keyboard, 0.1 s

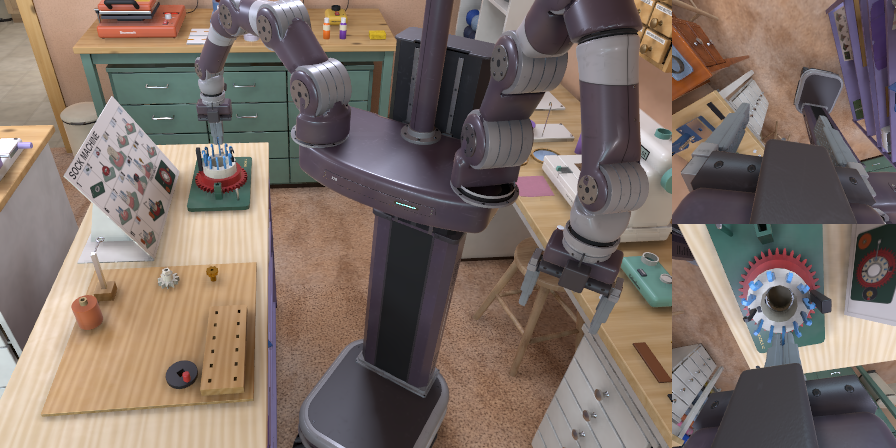R -334 781 1396, 0 100 0, -100 0 -8, 4. L 359 584 546, 0 100 0, -85 0 53, 94. Base. Camera 1738, 2 62 79, 100 -3 0

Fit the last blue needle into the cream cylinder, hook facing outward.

R> f2 s1 x4
